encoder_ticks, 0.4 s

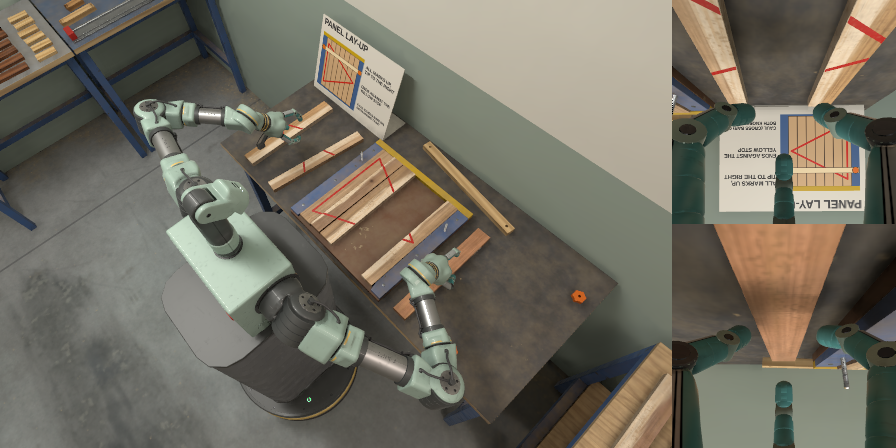R joints 44 60 -63 125 51 -83 30, 518 -292 903, 67 0 -74, 37 87 33, 66, tips 0 -41 146, 36 20 146, -36 21 147. L joints 75 86 -89 127 61 -60 13, 481 419 987, 68 0 -73, -36 87 -34, 58, tips 0 38 147, 32 -19 147, -32 -18 147. Torso joints 405. Base. Camera -12 -516 2163, 26 40 -88, 75 -66 -8
2548,2730,1333,3470,2626,1098,2386,66,0,-41,146,36,20,146,-36,21,147,2906,3024,1035,3493,2742,1368,2201,58,0,38,147,32,-19,147,-32,-18,147,405,0,0,2048

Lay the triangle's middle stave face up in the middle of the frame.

2513,2718,1325,3442,2570,1140,2378,67,0,-41,146,36,20,146,-36,21,146,2906,3024,1035,3493,2742,1368,2201,58,0,37,147,32,-19,147,-32,-18,146,405,0,0,2048
